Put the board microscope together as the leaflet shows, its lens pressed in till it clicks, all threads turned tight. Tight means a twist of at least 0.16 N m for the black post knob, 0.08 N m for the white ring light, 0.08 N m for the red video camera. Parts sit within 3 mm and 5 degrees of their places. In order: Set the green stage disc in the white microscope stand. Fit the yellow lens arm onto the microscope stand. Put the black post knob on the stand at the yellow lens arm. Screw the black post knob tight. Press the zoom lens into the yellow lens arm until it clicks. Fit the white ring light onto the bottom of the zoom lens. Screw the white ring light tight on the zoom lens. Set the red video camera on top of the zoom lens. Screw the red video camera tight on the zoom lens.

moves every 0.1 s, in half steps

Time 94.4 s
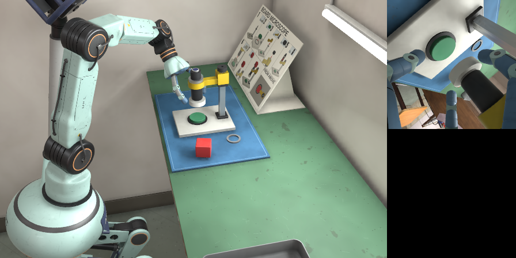C535 R496686566540576448545435439082t500451647i543524647m458524647e424614526

R534510502500584500500
R530510495499574498500
R522508491499564498500
R515504493502544499500
R508502498500526500500
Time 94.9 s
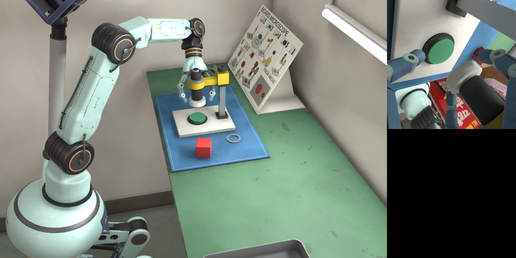C535 R501688565505576436504435424082t500451647i543524647m458524647e440625542

R502500499499512498500
hold
R500498500500500500500
hold
hold
R501500497t500506500i495497500m505497500
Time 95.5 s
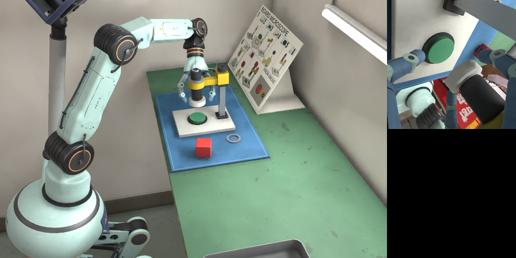C535 R501688565503576435501435424082t500451647i543524647m458524647e441626543

R501498496500498500500t500512500i490494500m510494500
R499496496500490500500t500512500i490494500m510494500
R495498497500480500500t500511500i490494500m510494500
R491498497500464500500t500500499i498499499m504499499
R488498495500446500500t500501498i494497498m508497497
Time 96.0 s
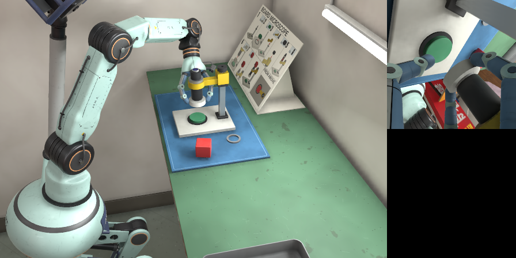C535 R501688564513576436513435425060t500465647i534519647m464518647e437622540

R485500492500430500500t500505497i489495496m514494495
R482500491498420501500i489495497
R484500488498416501500m513496497
R486500488501416502500t500501500
R487500485501416502500
